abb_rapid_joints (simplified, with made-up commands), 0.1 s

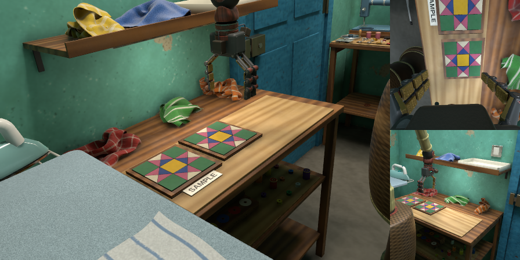R joints -24 18 33 91 0 38 -73, 542 234 931, 0 0 -100, 99 13 0, 132. Torso joints 261. Camera -150 893 1273, 72 -54 -43, -63 -77 -9
MoveAbsJ [-24.4,18.1,33.4,90.5,0.1,37.7,-73.1], v10, fine, tool0;
g_MoveTo 132.0;
Set_torso [261.2];

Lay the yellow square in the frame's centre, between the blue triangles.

Stop;
